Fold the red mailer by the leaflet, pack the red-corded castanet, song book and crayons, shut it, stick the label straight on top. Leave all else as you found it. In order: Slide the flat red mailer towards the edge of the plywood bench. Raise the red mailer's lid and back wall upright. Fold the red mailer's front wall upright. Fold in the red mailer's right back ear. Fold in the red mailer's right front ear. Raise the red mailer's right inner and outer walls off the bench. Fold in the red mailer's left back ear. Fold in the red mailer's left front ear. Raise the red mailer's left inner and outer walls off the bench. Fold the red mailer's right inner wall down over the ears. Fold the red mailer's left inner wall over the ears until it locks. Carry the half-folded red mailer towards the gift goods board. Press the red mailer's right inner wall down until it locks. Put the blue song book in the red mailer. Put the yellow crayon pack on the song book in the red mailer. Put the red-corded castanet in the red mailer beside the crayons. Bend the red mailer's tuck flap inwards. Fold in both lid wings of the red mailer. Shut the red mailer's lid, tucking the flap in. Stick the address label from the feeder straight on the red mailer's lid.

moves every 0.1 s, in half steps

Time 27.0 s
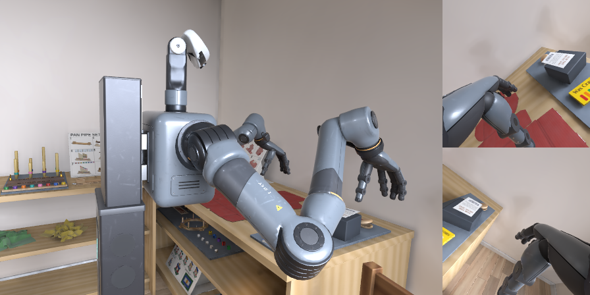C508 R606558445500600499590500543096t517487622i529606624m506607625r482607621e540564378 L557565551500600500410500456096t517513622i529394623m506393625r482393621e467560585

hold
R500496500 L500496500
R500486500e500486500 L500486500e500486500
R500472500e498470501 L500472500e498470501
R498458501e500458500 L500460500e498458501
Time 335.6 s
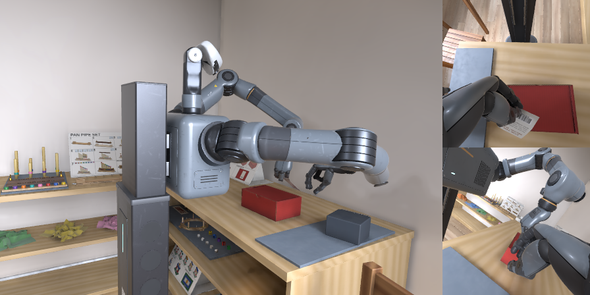C508 R587573518462591515437463569015t517531624i525562624m506562625r487540566e579525424 L563571560510570571528430566000t516456621i524447625m506446625r486457556e504475576

R533502597504482501500 L465522515520458482500e493490498
R515508598504486499500 L465522515519460480500e495494497
R492514598502492499500 L469518509517464480500e494492495
R473520596 L475516507513470481500e497494497
R463524593 L483516505507480488500t508469482i498522489m500517491e501502502
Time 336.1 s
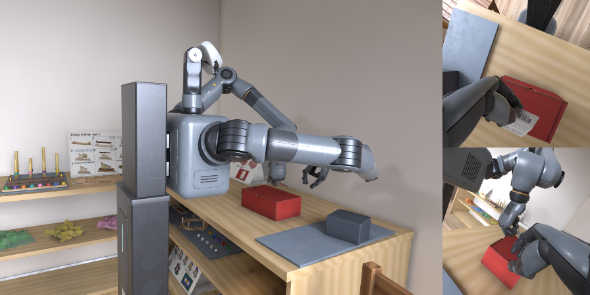C508 R590575542459590512431460560015t517531624i525562624m506562625r487540566e584532453 L555576564496558581495418558000t516456621i524447625m506446625r486457556e502473575

R463522584 L490518503503488495500e504510507
R472518567 L494524502e511516507
R480512546 L497530503500496500500
R490506522 L498526501
L499520498498498501500
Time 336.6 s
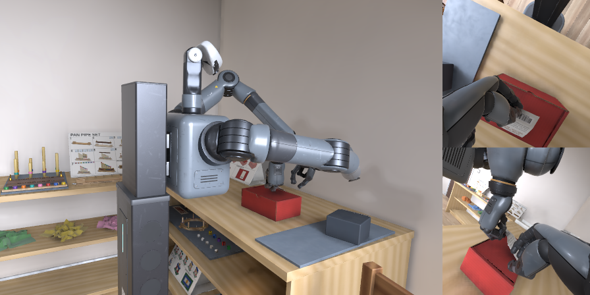C508 R582580560459591512431461561015t517531624i525562624m506562625r487540566e583535466 L553583565491556582487418555000t516456621i524447625m506446625r486457556e505476576

L499510498
hold
hold
hold
hold
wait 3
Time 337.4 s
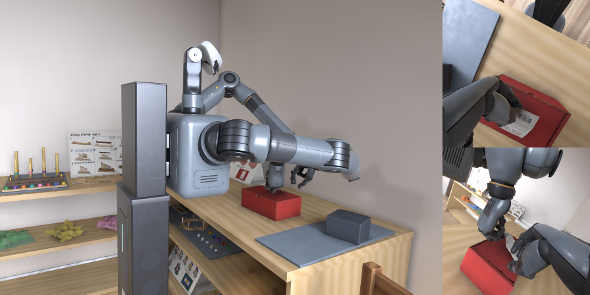C508 R582580560460591513431461561015t517531624i525562624m506562625r487540566e583535465 L553584565490557582487418556000t516456621i524447625m506446625r486457556e505477576

L503498495500504500500
R499500502 L506500492498508501500
R491502511 L507506494497508503500
R480504523 L505514496495504506500
R466506539 L504516499495502506500
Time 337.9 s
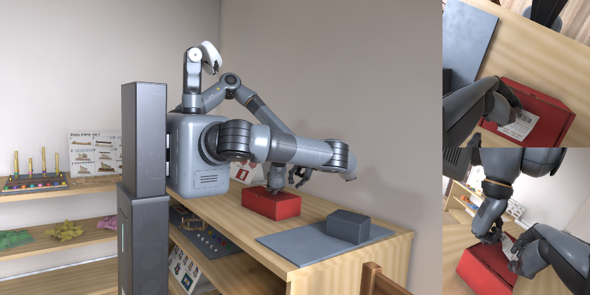C508 R580581562460591513431461561015t517531624i525562624m506562625r487540566e582535467 L554585563493558581491419558000t516456621i524447625m506446625r486457556e507479576

R457508551 L501514502495500506500
R453510554 L498508501
R455510551
R459512546
R463516538
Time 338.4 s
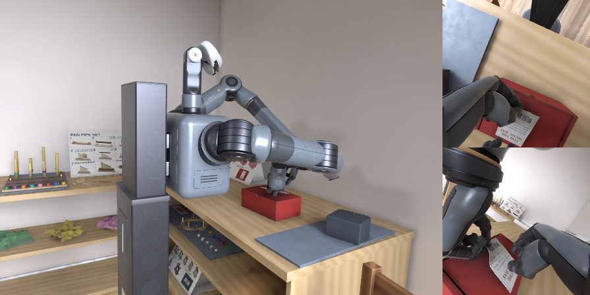C508 R569583575459591512431461561015t517531624i525562624m506562625r487540566e579537477 L554587563491560580493420559000t516456621i524447625m506446625r486457556e508481577

R473516527
R482512518
R492506509
hold
R500500500
hold
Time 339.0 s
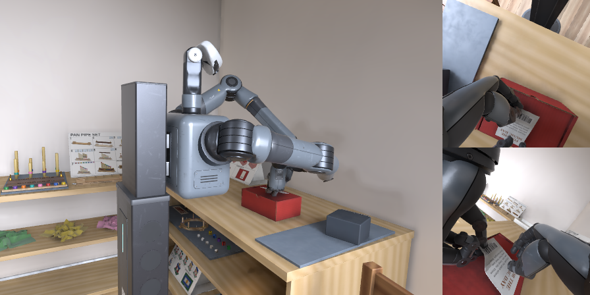C508 R564586580460591513431461561015t517531624i525562624m506562625r487540566e577539481 L554587563491560580493420559000t516456621i524447625m506446625r486457556e508481577

hold
R496506501
R494514502
R496520501
R498520501
R498520501
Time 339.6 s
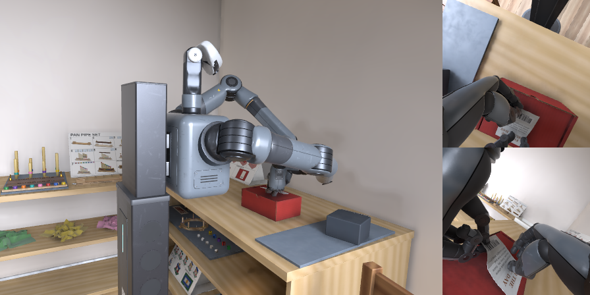C508 R564589580459591513431461561015t517531624i525562624m506562625r487540566e576541481 L554587563491560580493420559000t516456621i524447625m506446625r486457556e508481577

R500518500
R500516500
R498518499 L500500500
Rt499497501
Rt498495501
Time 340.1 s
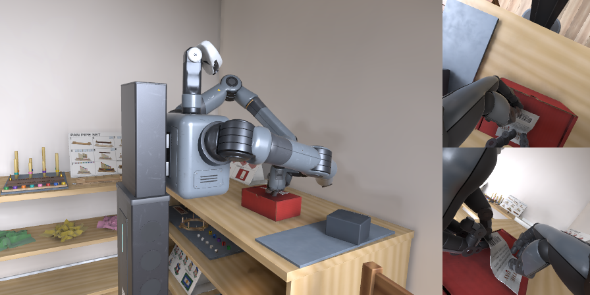C508 R564592580460591513431460561010t518536622i525562624m506562625r487540566e576542481 L554587563491560580493420559000t516456621i524447625m506446625r486457556e508481577

Rt498493501
R498512501t498492502
Rt498491502
Rt498490503
Rt497489503 Lt505476488i499517492m500512494
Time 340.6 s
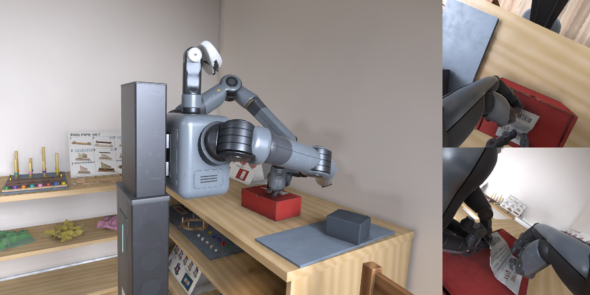C508 R564592580460591513431460561009t518536622i525562624m506562625r487540566e576542481 L554587563491560580493420559000t516456621i524447625m506446625r486457556e508481577

Rt497488503 L500498500t502491497i499506498m500504498
Rt497487503 L500496500t500501500i500499500m500499500
Rt497486502 L501494502t500501500i500499500m500499500
Rt497485502 Lt500499499i500501499m500501499
L500496500t500500499i500500499m500501499
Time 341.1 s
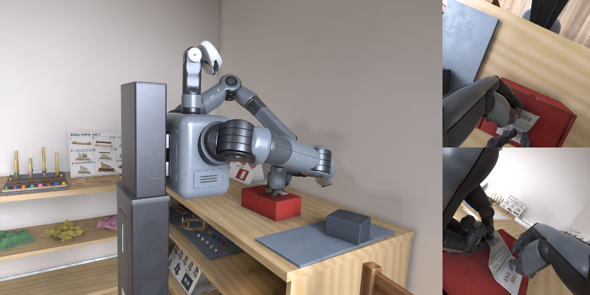C508 R564591580459590513431460561011t517535623i525562624m506562625r487540566e576542482 L554586563491560580493420559000t516458622i524445625m506444626r486457556e507481578

Rt497484503 L500496500t500503500i500497500m500498499
L500496500t501512501i501488500m500491498r500502504
Rt496484503 Lt501517502i501485500m500487498r500503506
Rt496483502 L496498495t501512501i501490500m500488497r500502507
Rt496483502 L492498488i500497500m500491498r500501506
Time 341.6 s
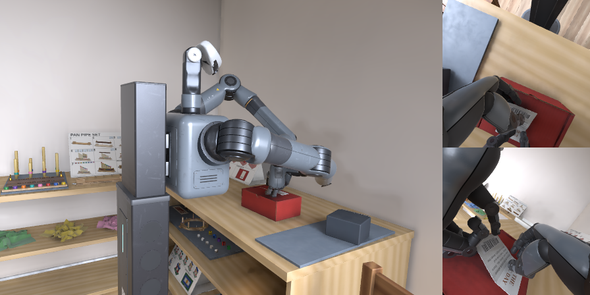C508 R563591580459590513431460561013t518533623i525562624m506562625r487540566e576542482 L553586564491560580493420559024t516472623i525432625m506430625r487459562e507480578

L487498485t500501500m500497497r500500505
Rt495483502 L485498484m500500498
Rt495484502 L485498484m500502499
L485498484m500503499
Rt497497501m500499500 L485498486m500504499
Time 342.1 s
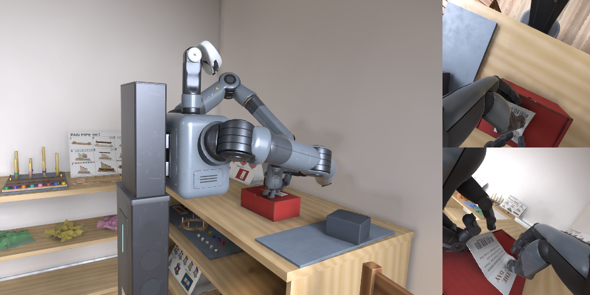C508 R563591580459590513431460561014t519531623i525562624m506562625r487540566e576542481 L550585561491559580493419559027t517473623i525433625m506427624r487459566e506478577

Rt498504499i500498500m500497499r500500498 L485498486m500505499
Rt499508498i500496499m500495498r500500497 L485498484498502501500m500505499
Rt497495501i500500501m500501500r500500501 L485498484m500504499
Rt497490503i500502501 L486498488m500503499
Rt496486503 L486498489
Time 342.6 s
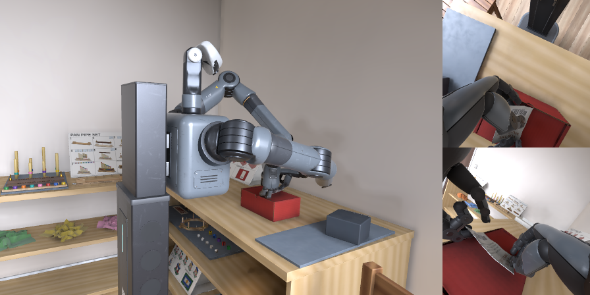C508 R563592580459590513431460561005t519540621i525562625m506561624r487540566e576542482 L546585558492560580493420559024t517473623i525433625m506433624r487459566e505477576

Rt496485504i500501500 L491500492m500502500
Rt495484503
Rt495484503 Lm500501500
Rt495483503
Rt495482503
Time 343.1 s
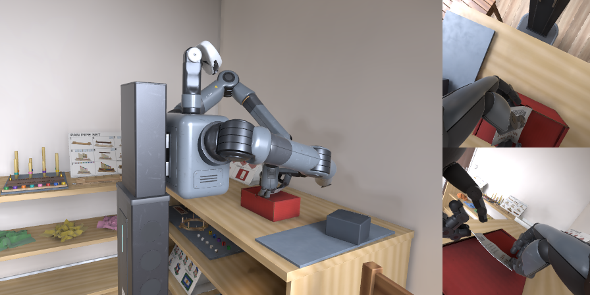C508 R563592580459590513431460561009t518537622i525562625m506562624r487540567e576542482 L545585557492560580493420559023t517473623i525433625m506434624r487459566e505477576

Rt495482503
R504510499t495481503 Lm500499500
R506502500t495480503
R511490503t495480503
R516476506t495482502
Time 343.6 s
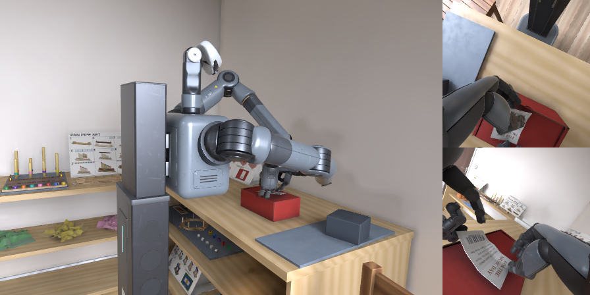C508 R563591580459590513431460561015t516531624i525562625m506562624r487540567e576541482 L545585557492560580493420559024t517473623i525433625m506433624r487459566e505477576

R517462509t497487501 L502500501
R508450506t501503500 L503500503
R498448501t504513499 L506498507500502500500
R495466497t504514498 L509500510
Rt503510498 L512500513500502500500
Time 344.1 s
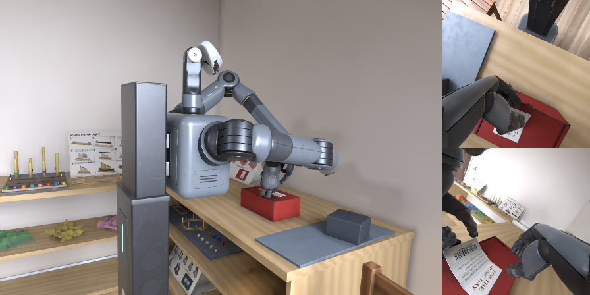C508 R566580581460591513431461561019t516527625i525562625m506562624r487540567e577536482 L547585558492560580494420560024t517473623i525433625m506433624r487459566e505477576

L515502514500504500500
L513500515
Rt500501500 L510500512
L509500508500502500500
L506500505
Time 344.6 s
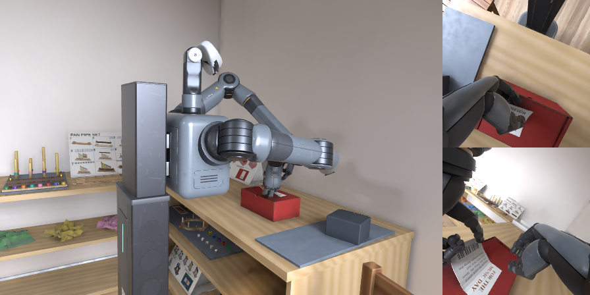C508 R566580581460591513431461561015t517531623i525562625m506562624r487540567e577536482 L550585562494560580495420560024t517473623i525433625m506433624r487459566e505478578

hold
hold
hold
R509502487t500505500i499494500m500495500
R517506474 L499500498t500498500i500502500m500502500
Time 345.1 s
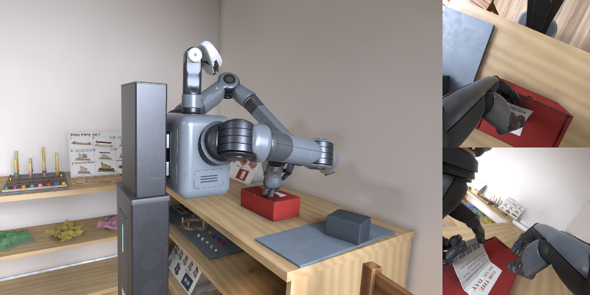C508 R566580581460591513431461561013t517532624i525562625m506561625r487540567e577536481 L550585562494560580496420560024t517473623i525433625m506433624r487459566e505478578

R527510458i499493499m500495500 L502502493t501497500m500501500
R533514448t500504500i499493499m500495500 L505504490499502502500t501489497i500506498m500505498r500500498
R534516446t500504500m500495500 L507504488497504505500t500497500i500504500m500504500r500501500
R533516450t500504500m500495500 L505504488497504505500t500498500i500502500m500501500
R524524461t500505500 L502502493t501489497i500506498m500505498r500500499
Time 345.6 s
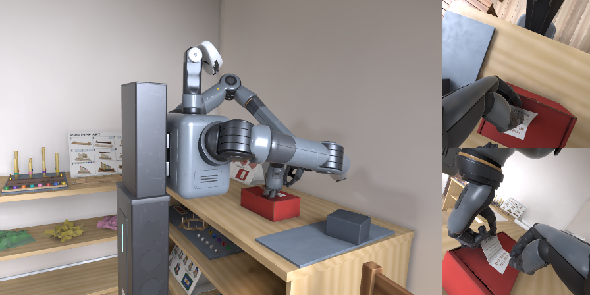C508 R574583568460591513431461561000t517539624i524552624m506553625r487540567e581537471 L551586559494561579499421561013t517467623i525438624m506437624r487460566e507480577

R512532471t501509497i500495499m500496498r500500499 Lt500500501i500502500m500503501r500500501
R505536482t503522490i499488495m500490494r500500497 Lt500500501i500502501
R503532489t503526488i499485494m500488493 Lt499503503m500502502
R501528496t502517493i499490496m500493497r500500497 Lt500499501i500503500m500505500
R500524500t501507497i500495498m500498499r500500497 Lt500496500i499505500m500505500
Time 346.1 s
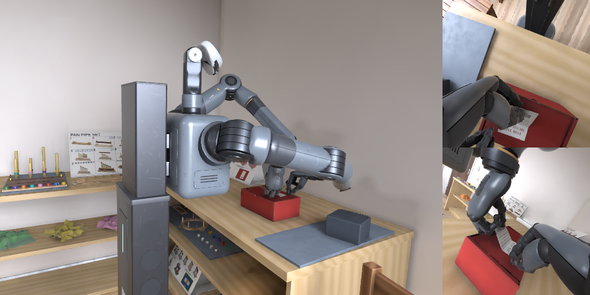C508 R576591563460591513431461561000t516544622i524552625m506548623r487540564e581541468 L551586559494561579499421561008t517465624i525440625m506441625r487460567e507480577

R500518500t500499500i500498499m500501501r500500497 Lt500494500i500505500m500505500
R500518500t501506498i500495498m500498500r500500497 Lt500499500i500505500m500501500
Rt503520491i499487495m500491496r500500497 Lt500495498i500503499m500503498
Rt505532482i498479490m500485491r500501498 Lt502481492i499509496m500509495r500500498
Rt506534480i498479489m500484490r500501498 Lt504468483i499515492m500516491r500500497
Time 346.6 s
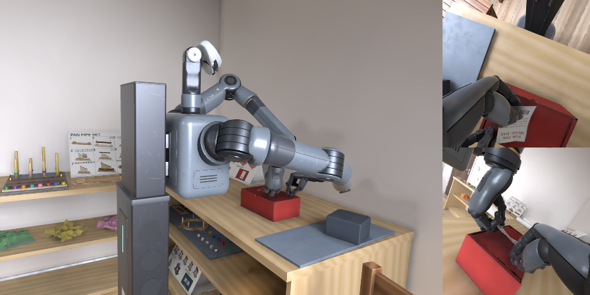C508 R576593564459590514431460560000t516545622i524552625m506549623r487541559e580542469 L551586559495561579499421561000t517460623i524447624m506447624r487460567e507480577

Rm500485491r500501498 Lt505466481i499518491m500516491
Rr500501498 Lm500516491r500500497
Rt506531482 Lr500500497
Ri498479490r500501499 L505502503t506468482i499519491r500500497
L507502502r500500497
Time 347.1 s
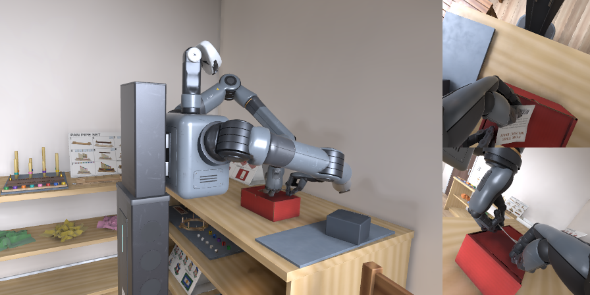C508 R576593564460590514431460560000t516546621i524552625m506548622r487542557e580542469 L551586559495561579499421561000t516458622i524447624m506448623r487460562e507480577

hold
Rt505528483i498481491m500487493r500501499 Lr500500497
Rt504521488i499485493m500491495r500501498
Rt502514493i499490496m500494498r500501498
Rt501506496i499494497m500498500r500501498 L503500503502502501500r500499499
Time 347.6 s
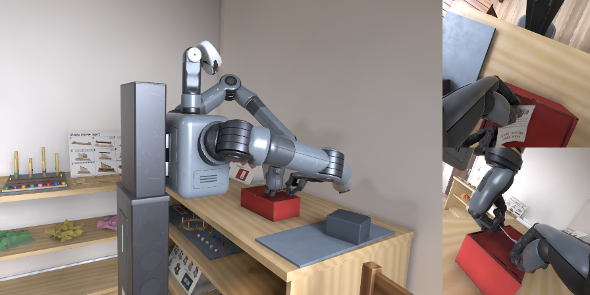C508 R576593564460590514431460560000t516545621i524552625m506549622r486544555e580542469 L552586559495561579499421561000t516458622i524447624m506448623r487460558e507480577

R502516499t500498499i500498499m500502502r500501498 L503494503507504504500
Rt500503498i500496498m500500501r500500501 L505490503511506507500
Rt502518492i499488495m500493497r500499503 L507488502516508510500r500499499
Rt505531483i498481491m500486493 L506488505518510511500
Rt505532482i498480490m500485492 L505490509520510511500
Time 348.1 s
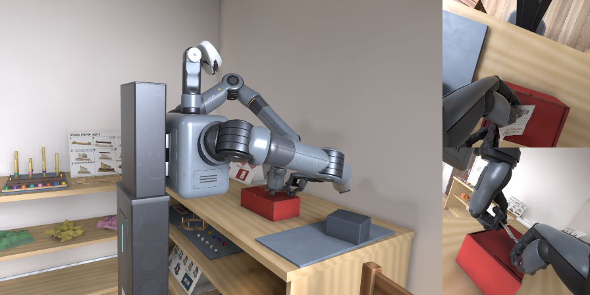C508 R576593564460590514431460560000t516546620i524552625m506549622r486543557e580542469 L552583560496551586508415552000t516458622i524447624m506448623r487459557e510480572

Rr500500499 L504496513522512512500r500498499
Rt506529483r500500499 L505500517525512513500
L505502517522512512500
Rt506529483i498479490m500485492 L505500515518510511500
L502500512513506509500
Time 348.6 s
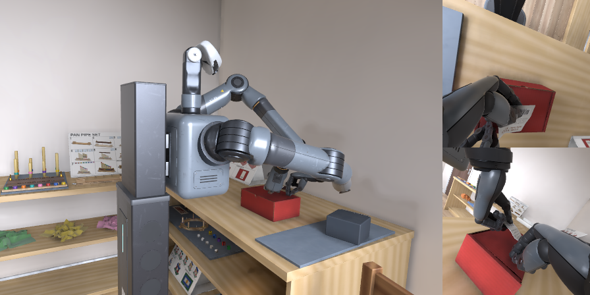C508 R576593564460590514431460560000t516548620i524553625m506549622r486543556e580542469 L553582564501533594522408532000t516458622i524447624m506448623r486457556e515482563

Rt505526485i498481491m500487493r500501499
Rt503519490i499485494m500490496r500501498 L502502501
Rt502512494i499489496m500494498r500501498
Rt501504497i499494498m500498500r500501498
Rt500497499i500498499m500502502r500501498
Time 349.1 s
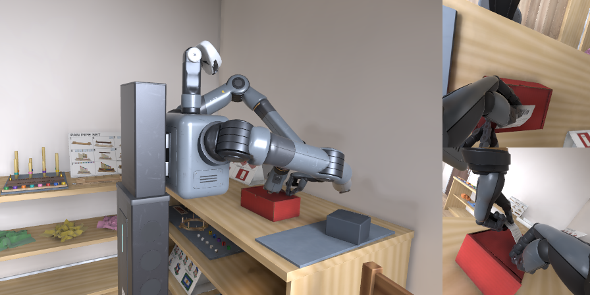C508 R576593564460590514431460560000t516546621i524553625m506549622r486544555e580542469 L553582565501530595524408529000t516458622i524447624m506448623r486457556e516482562

Rt500495500i500499500m500503503r500500501
Rr500499503 L501504504
Rm500503503r500498505
Ri500499500r500498505
Rt500506498i500496498m500500501
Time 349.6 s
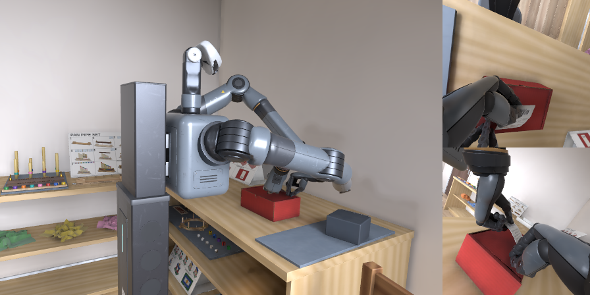C508 R576593563460590514431460560000t517541621i524553626m506549622r487542559e580542469 L553582565501530595524408529000t516458622i524447624m506448623r486457556e516482562

Rt502520492i499488494m500493497
R500514500t505532483i498481490m500486492 L502502501
R502506499502504506500t505531483i498481490r500501498 L504506501501502502500
R505492496507508510500i498480490m500486492 L505512503503504503500
R507476496513512515500m500486492r500501497 L505514503502504506500i498520490
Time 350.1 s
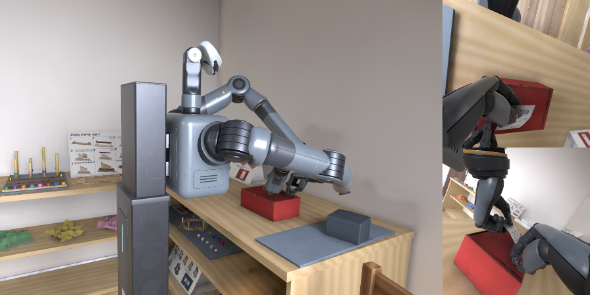C508 R576592563457589517434456561000t516547620i524553625m506548622r487542559e581543466 L553583565502530595526408528000t516458622i524447624m506448623r486457556e516483561

R504462499515512516500t506528484m500486492 L502516499499502511500
R487464512510508512500i498479490 L499516498494502514500
R484480515t505527484i498480490m500487492r500501499 L498510501495500510500
R491494511501500502500t504520489i499484493m500490495r500501498
Rt502513493i499488495m500494497r500501498
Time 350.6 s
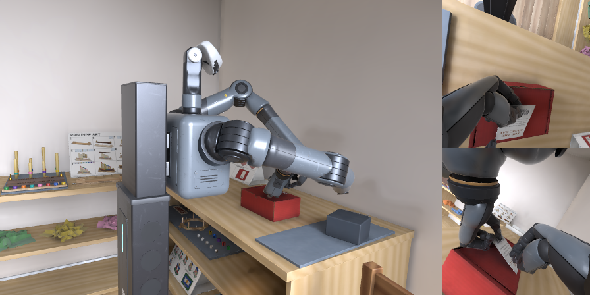C508 R575585565451583526442447561000t517548620i524553625m506548622r486543557e581544463 L554586565500532595533411530000t516458622i524447624m506448623r486457556e518487562

Rt501506496i499492497m500497499r500501498
Rt499498499i500497499m500501501r500501498
R492500507t499494500i500499500m500503502r500500499 L498500499499500502500
R482500518i500500501m500503502r500499502 L498502499496498507500
R471500528r500499504 L498504499493496511500
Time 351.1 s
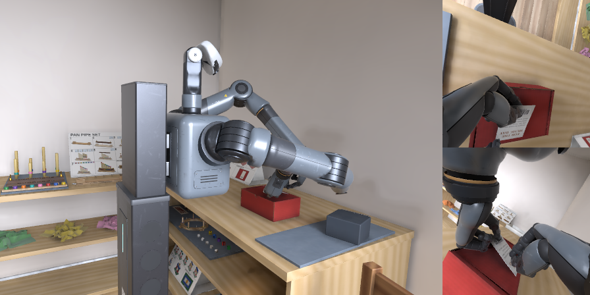C508 R573585567451583526442446561000t517542620i524554626m506550624r486543555e581545464 L553586565499534594535412532000t516458622i524447624m506448623r486457556e519488563

R464500534502502499500t499498501i500499500r500498505 L498504499493496511500t507469482m500515491
R462504534t500508498i499494498m500497498r500499504 L498502499
R466508531t503522490i499486493m500489493
R475516522501500502500t505532482i499481490m500484489r500501500
R487524512t504523488i499487493m500489493r500501497
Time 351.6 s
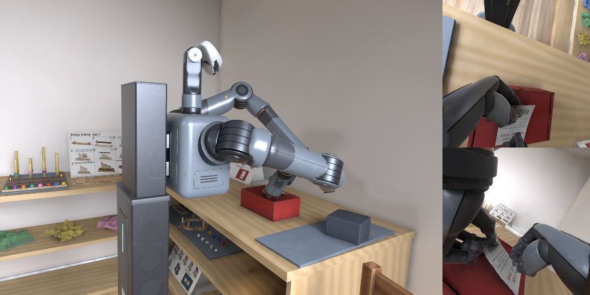C508 R565586575451583527442446561000t515545619i524551625m506550624r487542560e579547469 L553587565496537593539415535000t517458622i524447624m506448623r486457556e519489565

R495526504t503514493i499491496m500493496
R498524501t501505497i500496499m500497499
R500520500t500498500i500499500m500500501r500501498
R498520501t500494501i500501501m500502501r500501498
R500516500m500502501r500500501
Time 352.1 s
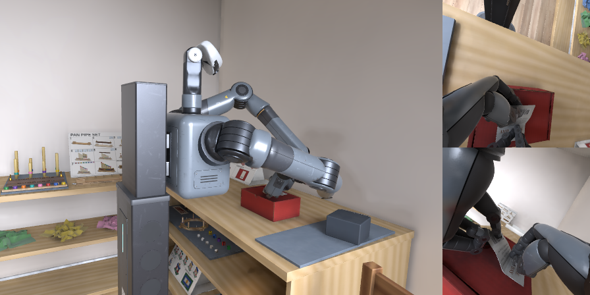C508 R564592576450582527443445561000t515544619i524552625m506551625r486543556e577550471 L553587565496536593539415535000t517458622i524447624m506448623r486457556e519489565

R500520500r500499503
R500520500t500500501i500497500m500499501r500498504
Rt500502501i500496499m500498500r500498504
R498520501498500499500r500499504
Rt501502501i500496499m500497499
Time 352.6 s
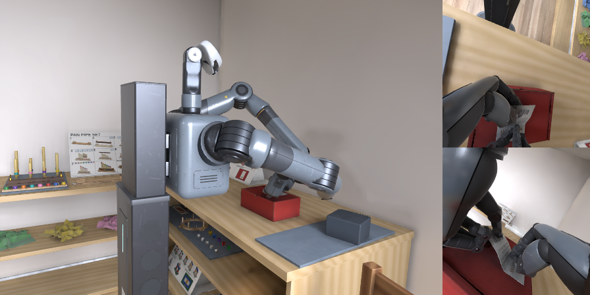C508 R564593576450582528443444560000t516543620i524552625m506553625r487541560e577550470 L553587565496536593539415535000t517458622i524447624m506448623r486457556e519489565

Rt501502501r500500502
Rm500496499
L500500500498500501500t505472486i499519490m500514492
Ri500495498 L500498500t502487495i499509496m500506497
R499520502t501501501r500500501 L500496500t500501500i500499500m500500501
L500494500m500499500
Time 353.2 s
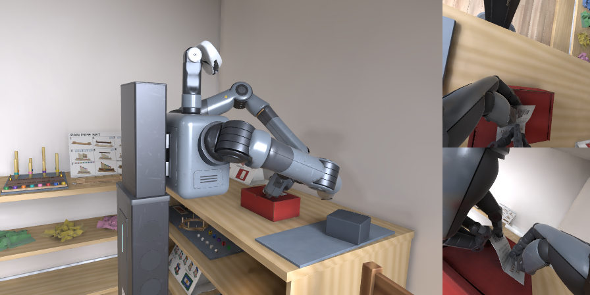C508 R564593576450582528443444560000t516545621i524553626m506553625r487541563e577550471 L553587565496537593539415536000t517459622i524447624m506447624r486457556e519489565

L500494500t500499499i500501500m500501499
L500494500t500499500i500499500m500501499
L500494500t500501500i500498500m500499499
Lt500509500i501490500m500492499r500501503
L498496501t500515501i502484500m500486499r500501505
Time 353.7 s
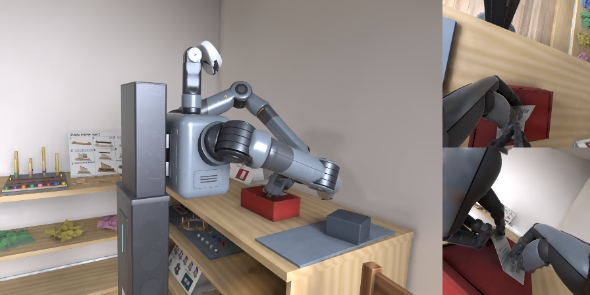C508 R564593576450582528443444560000t516546621i524554626m506553625r487541564e577550471 L553585565496537593539415535003t517461622i524443625m506442624r486457556e518488565

Lt500512501i501485499m500487499r500501505
L498498499i501489499m500490499r500501505
Rt501501500i499493497 L494500495i501494499r500501505
L489502493m500496500r500501504
L486502489i500499500r500501503
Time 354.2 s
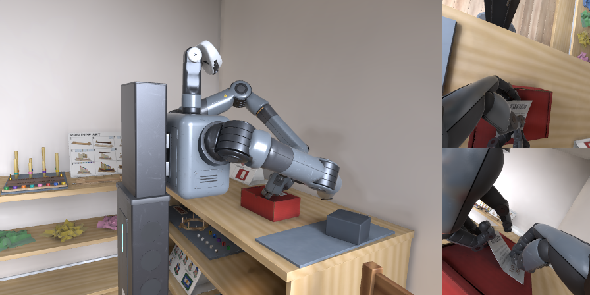C508 R564593576450582528443444560000t517546621i524554626m506553625r487541564e577550471 L553585565496537593538415535029t517473623i526427624m506430624r487459565e518488565

Ri499493498 L486502488i500504501m500498500r500501502
Rm500495498 L484502488i499506501m500499500
L483502486m500500499
L483502486i500503500
L484502488i500502499m500499500
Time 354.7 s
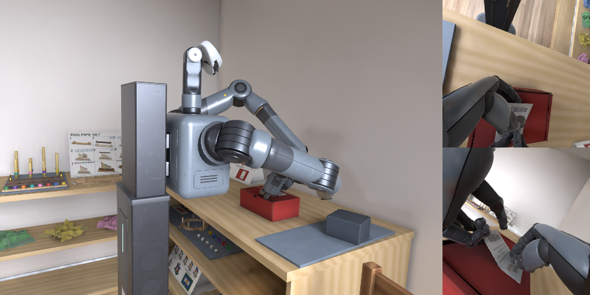C508 R564593576450582528443444560000t517547621i524555626m506554625r487541564e577550471 L550585563496537593538414535025t516474623i525432625m506432623r487460566e517487565

L486500489m500498501
L491500490
Li500499500
L500504500501500502500m500497501
Li500499501m500497501
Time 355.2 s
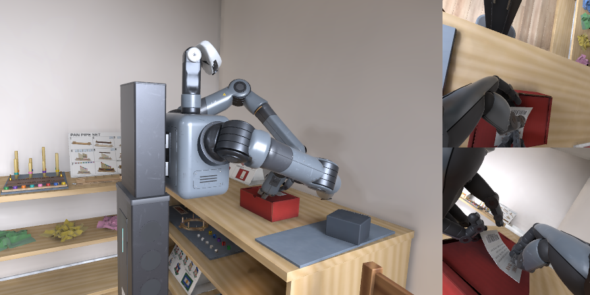C508 R564593576450582528443444560000t517547621i524555626m506554625r487541564e577550471 L549585562496537593538415536024t517474623i525433624m506433624r487460567e517486565

hold
L498502501
L496498499
L493496496
L489496493m500502500
